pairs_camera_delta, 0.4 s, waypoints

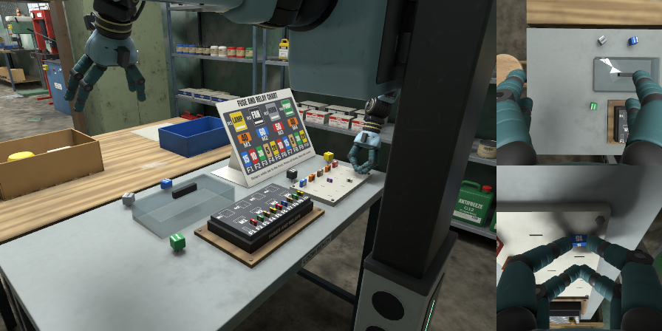R 389 13 1144, -25 96 10, 75 26 -61, 12, tips 18 -14 129, 19 14 130, -19 5 127, -19 -4 127. L -284 -142 662, -34 71 62, 67 -29 69, 112, tips 19 66 131, 19 -66 131, -19 -66 131, -19 66 131. Base. Camera 491, 0 -92 -38

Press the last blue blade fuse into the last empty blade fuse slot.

R: position x=-10 y=-50 z=-32 grip=-12 thumb thumb_x=+1 thumb_y=+32 thumb_z=-21 index index_x=+0 index_y=-47 index_z=-43 middle middle_x=+0 middle_y=-39 middle_z=-38 ring ring_x=+0 ring_y=+38 ring_z=-38 | L: position x=+0 y=+0 z=+0 rotation rx=+0.1 ry=+0.0 rz=+0.0 | base forward=+0 left=+0 turn_left=+0.0
